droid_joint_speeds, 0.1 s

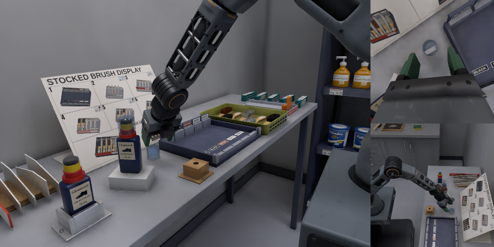R joints -6 41 101 -73 19 -83, 624 1 80, 53 -25 -81, -42 -91 1, 63. Torso joints 522. Base. Camera 127 526 346, 57 -76 -30, -81 -59 -4

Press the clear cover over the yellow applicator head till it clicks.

[-0.01, 0.03, -0.02, -0.04, 0.00, 0.05, 0.33, 0.000, 0.000, 0.000, 0.00]
